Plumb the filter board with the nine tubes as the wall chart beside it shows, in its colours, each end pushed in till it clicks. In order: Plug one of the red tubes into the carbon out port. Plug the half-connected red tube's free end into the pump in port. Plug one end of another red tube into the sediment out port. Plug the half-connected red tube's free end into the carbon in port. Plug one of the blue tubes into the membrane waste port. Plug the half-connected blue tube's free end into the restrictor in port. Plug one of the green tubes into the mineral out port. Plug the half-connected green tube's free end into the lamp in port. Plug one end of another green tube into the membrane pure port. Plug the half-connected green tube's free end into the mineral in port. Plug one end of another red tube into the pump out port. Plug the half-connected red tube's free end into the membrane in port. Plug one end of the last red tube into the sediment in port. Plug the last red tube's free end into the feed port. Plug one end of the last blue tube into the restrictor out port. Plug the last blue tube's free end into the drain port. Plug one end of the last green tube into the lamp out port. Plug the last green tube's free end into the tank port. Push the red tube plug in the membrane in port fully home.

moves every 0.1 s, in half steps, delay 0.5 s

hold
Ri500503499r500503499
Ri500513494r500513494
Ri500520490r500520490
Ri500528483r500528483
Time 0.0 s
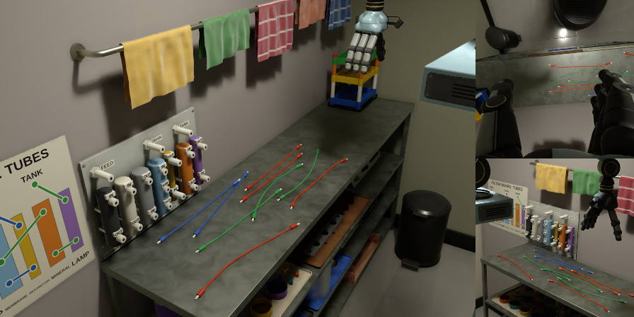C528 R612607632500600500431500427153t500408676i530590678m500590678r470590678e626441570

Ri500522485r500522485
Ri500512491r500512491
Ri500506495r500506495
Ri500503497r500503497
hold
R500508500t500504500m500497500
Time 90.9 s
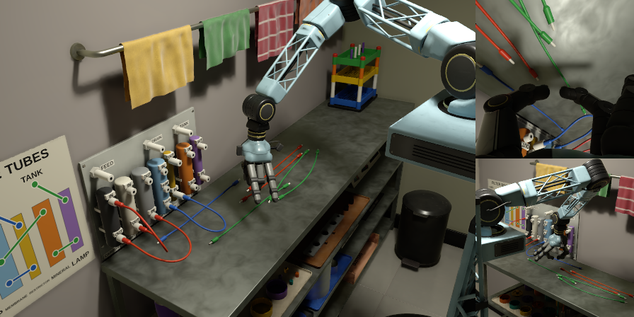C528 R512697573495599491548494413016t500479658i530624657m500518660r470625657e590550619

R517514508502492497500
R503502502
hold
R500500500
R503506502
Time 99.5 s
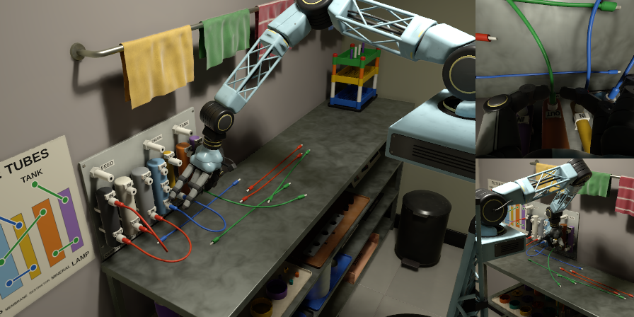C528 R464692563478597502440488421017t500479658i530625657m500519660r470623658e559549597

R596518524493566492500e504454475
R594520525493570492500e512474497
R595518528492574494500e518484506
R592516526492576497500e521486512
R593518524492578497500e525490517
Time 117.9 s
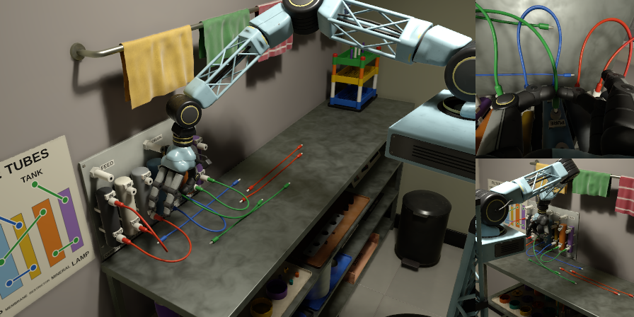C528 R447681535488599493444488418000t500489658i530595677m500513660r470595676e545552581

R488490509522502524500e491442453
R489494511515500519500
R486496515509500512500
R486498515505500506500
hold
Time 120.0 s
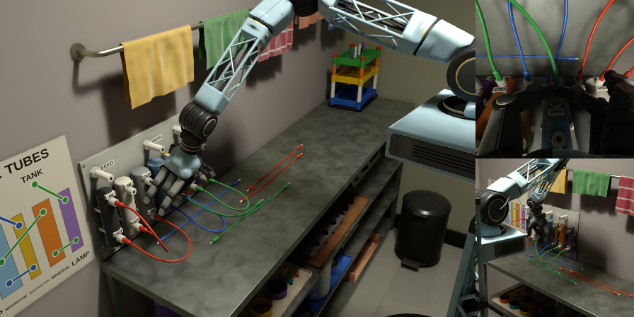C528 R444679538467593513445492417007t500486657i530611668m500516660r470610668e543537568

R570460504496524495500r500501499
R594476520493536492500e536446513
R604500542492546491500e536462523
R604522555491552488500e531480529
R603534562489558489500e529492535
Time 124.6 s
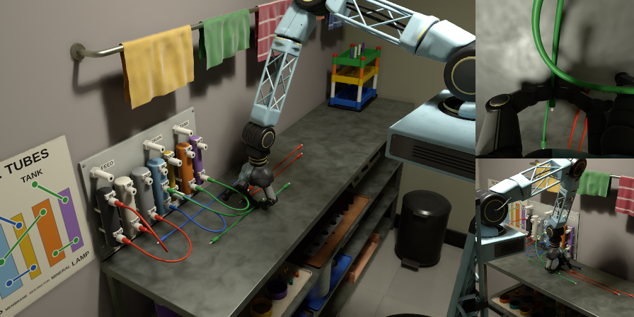C528 R507715570496600503420495560000t500484656i530611667m500506659r470610668e555542589

R545470452503508502500t500507497i500493503r500497501e490452457
R544478443503508502500i500496502r500496502e508480499
R539480447503506502500e520496523
R528478451502504501500r500497501
R517480458500502500500
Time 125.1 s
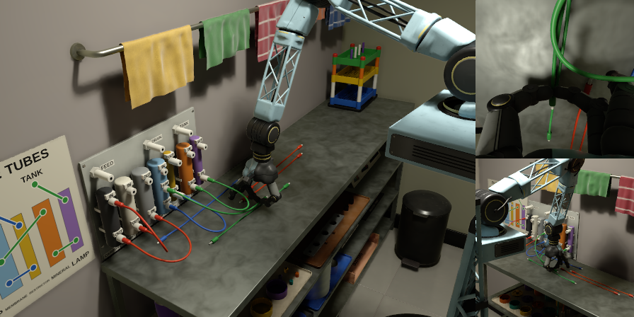C528 R514708565494600505421492561000t500485657i530598675m500507660r470598675e555532583

R508490476
hold
hold
R500500500
hold
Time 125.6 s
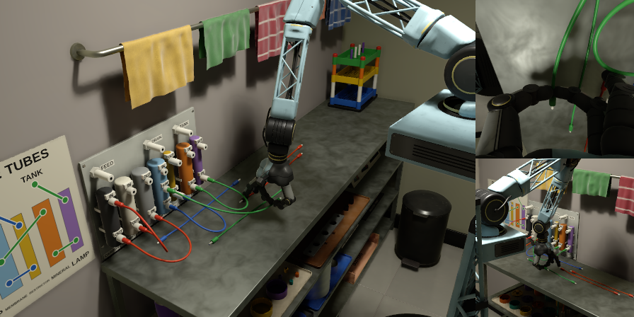C528 R521702552492599507424489565000t500485657i530595676m500507660r470594676e557528583

hold
R502482504
R504462505
R501444506
R494432508500498500500
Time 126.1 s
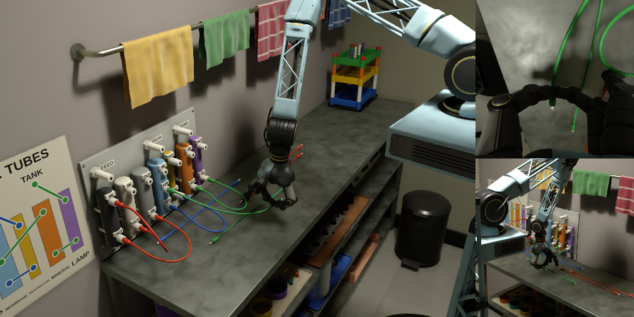C528 R522702552492599507424490565000t500485657i530595676m500507660r470594676e557528583

R479426507500486500500
R466426504502472501500e538450494
R454442504503460500500e537480521
R445458506501452498500e527502534
R441468505501446498500e520512533
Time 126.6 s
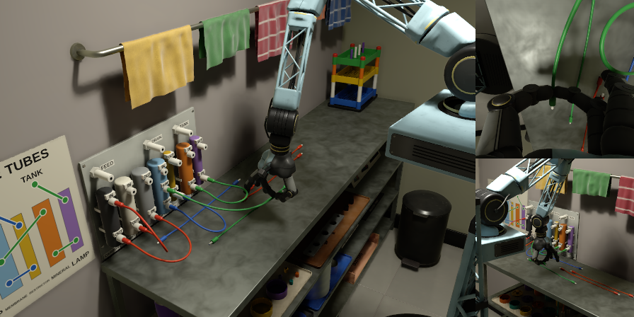C528 R521691553492599507424490564000t500485657i530594676m500507660r470594676e562516580

R442470503502444501500e517514531
R446470504502442501500e517518533
R447470507502438501500e517522536
R445472506503436502500e516528538
R445470503502436504500
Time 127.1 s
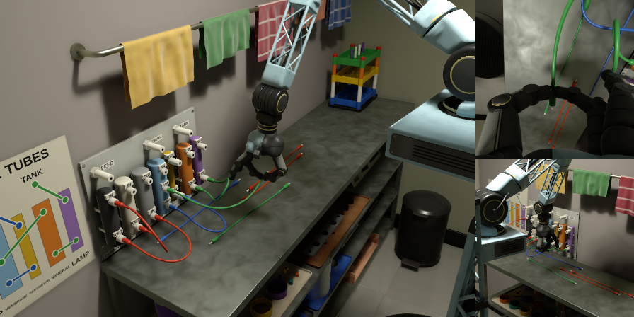C528 R509676554491599505405490531000t500485657i530594676m500507660r470594676e570511584

R445470503500436503500
R442468506502438501500
R439466506503438502500e502542530
R435470505502440504500
R430482512500446503500
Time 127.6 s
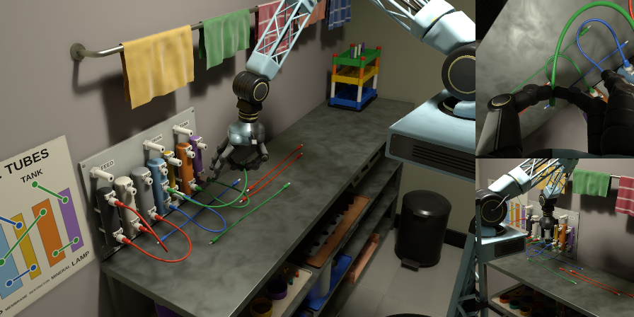C528 R494668555488599500404488473000t500485657i530594676m500507660r470594676e574518593

R429498516500454503500
R446518514502472501500
R470526512502490501500
R489516507
hold
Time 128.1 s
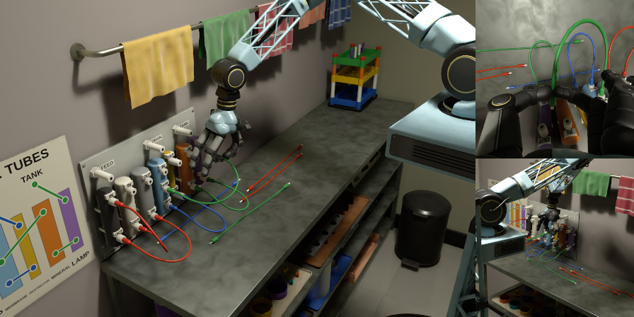C528 R477660557488599494434488426000t500485657i530594676m500507660r470594676e574530601

hold
hold
R493490502500500503500e502498501
R486484505502502504500e501494498
R486490505502502504500e498498499
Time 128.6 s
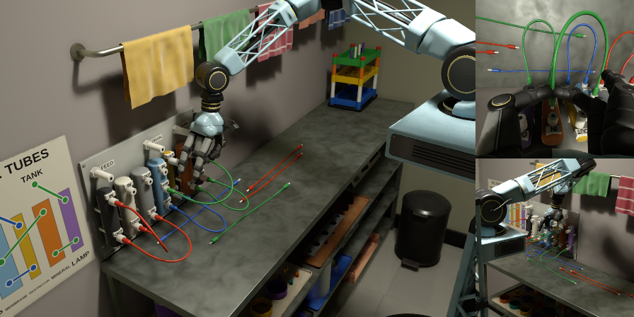C528 R469664560489599493444488418000t500485657i530594676m500507660r470594676e569538601

R490500503
R491504505502500501500
R492504507
R494502505504500505500
R494498505505502509500
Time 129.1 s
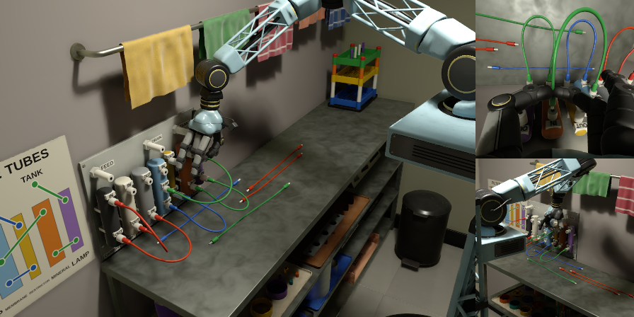C528 R466662560487599494443487418000t500485657i530594676m500507660r470594676e570537601

R489496507507502511500
R487494510507502511500
R485496513505500509500
R485496516504500505500m500487492
R485496516
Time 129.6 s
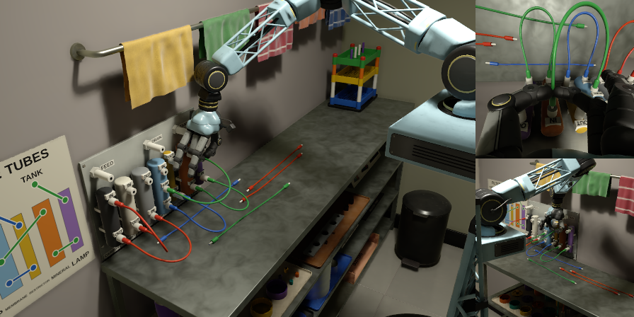C528 R464663562483598497443487419000t500485657i530594676m500507660r470594676e569536600

hold
hold
hold
hold
R498494503
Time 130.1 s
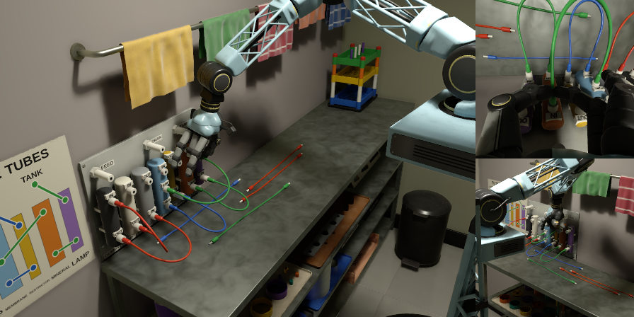C528 R462663564478597501443488418000t500484658i530594676m500507661r470594676e568534598

R504494498
R505496496
Rt500508496
hold
hold
R502496501t500506497i500503499m500489493r500503499
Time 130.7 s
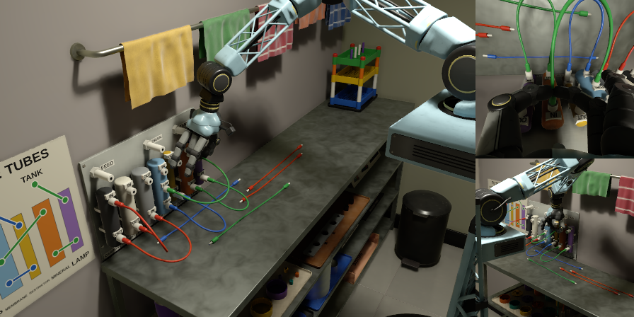C528 R462663563477597501443488419000t500485658i530594676m500507661r470594676e569533598

Rt500501498i500515492m500498496r500514493
R500496503t500496500i500521487m500508499r500522487e504504505
Rt500494500i500524484m500511499r500518489
Ri500518487m500511499r500516489
R502496497500498500500m500506500r500511491
R517480491500490500500r500508494
R535466487500480497500
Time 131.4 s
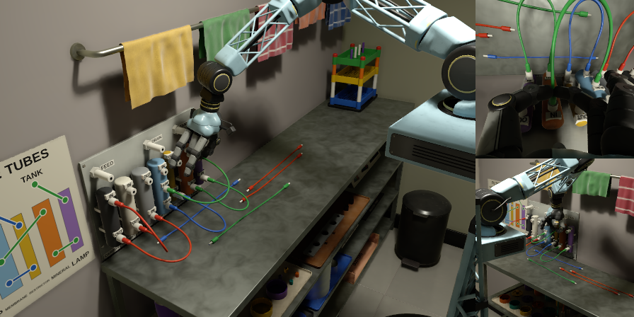C528 R462663564477597501443488418003t500484658i530606670m500509660r470606670e569533598

R556478493499460494500
R567506501501440493500e548526550
R566534516500432490500e543552556
R563552523501430488500e532562550
R558568527503428490500e523568543
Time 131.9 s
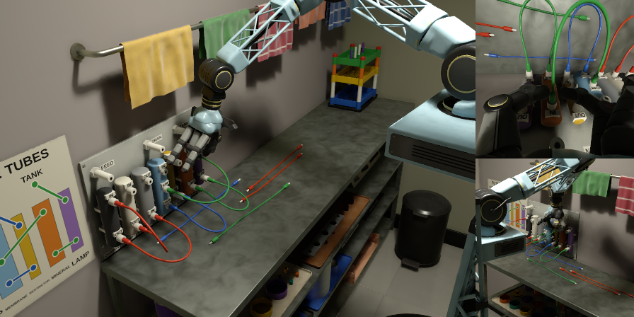C528 R466658562478598499450488414017t500479658i530624657m500519660r470623658e572530600

R553582533505428491500e515574537
R549592541506428492500e508576529
R545598543507426491500e501574521
R538598542508430493500e495568514
R529594538508438496500e489562507
